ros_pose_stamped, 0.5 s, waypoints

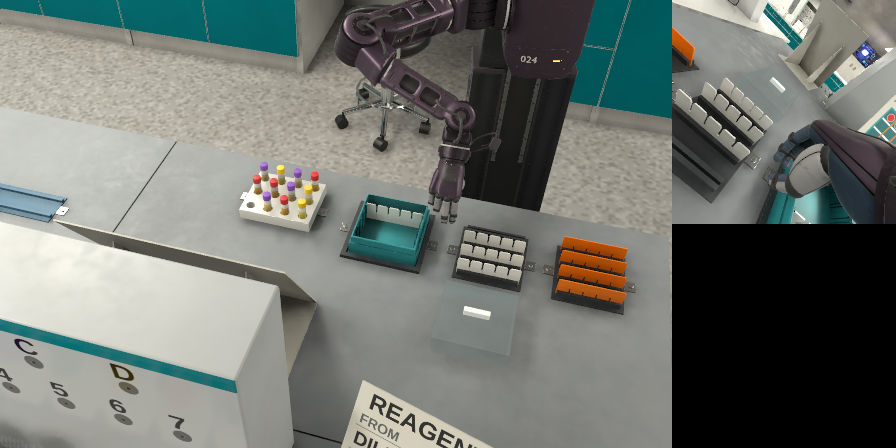R 485 -192 77, 3 -1 -100, 99 -15 3, 14, tips 12 26 105, 20 52 105, 5 52 105, -8 34 55, -18 33 50. Base. Camera 1581 -300 1158, -69 -8 -72, -11 99 -1
pose: {position: {x: 0.4851, y: -0.1919, z: 0.0771}, orientation: {x: 0.760, y: 0.650, z: 0.009, w: 0.013}}
gripper: {position: 0.0139}
thumb: {thumb_x: 0.0124, thumb_y: 0.0258, thumb_z: 0.1049}
index: {index_x: 0.0202, index_y: 0.0523, index_z: 0.1051}
middle: {middle_x: 0.0053, middle_y: 0.0522, middle_z: 0.1051}
ring: {ring_x: -0.0079, ring_y: 0.0341, ring_z: 0.0553}
little: {little_x: -0.0178, little_y: 0.0328, little_z: 0.0499}
base: {forward: 0.0000, left: 0.0000, turn_left: 0.000}

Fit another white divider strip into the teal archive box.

pose: {position: {x: 0.5107, y: -0.0969, z: 0.0584}, orientation: {x: 0.767, y: 0.642, z: -0.001, w: 0.001}}
gripper: {position: 0.0138}
thumb: {thumb_x: 0.0126, thumb_y: 0.0258, thumb_z: 0.1049}
index: {index_x: 0.0202, index_y: 0.0524, index_z: 0.1051}
middle: {middle_x: 0.0053, middle_y: 0.0525, middle_z: 0.1052}
ring: {ring_x: -0.0079, ring_y: 0.0341, ring_z: 0.0554}
little: {little_x: -0.0177, little_y: 0.0329, little_z: 0.0496}
base: {forward: 0.0001, left: -0.0001, turn_left: 0.000}
